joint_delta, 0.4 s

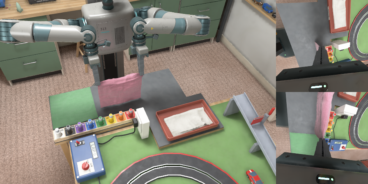R joints 132 43 -107 126 -73 81 -10, 498 -186 231, 25 0 -97, 97 -1 25, 2. L joints 109 24 -79 119 101 -99 6, 499 52 229, 24 0 -97, 97 -1 24, 2. Torso joints 558. Camera 1376 -290 1130, -62 23 -75, 33 94 1

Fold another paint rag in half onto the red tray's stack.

R542445537471527514530499 L565554511512529489464499
